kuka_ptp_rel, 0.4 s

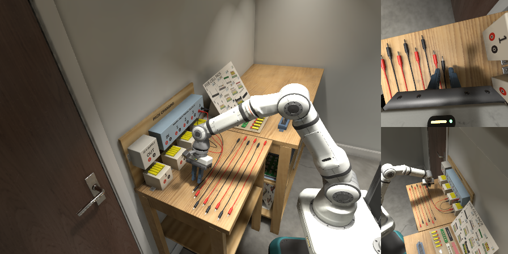R joints 12 25 97 24 53 -86, 624 -44 49, 17 30 -94, 87 -50 0, 21. Torso joints 361. Base. Camera 454 681 821, 18 -81 -55, -98 -14 -12

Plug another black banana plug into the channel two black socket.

PTP_REL {A1 -0.19, A2 0.56, A3 -0.10, A4 0.02, A5 -0.12, A6 -1.04}
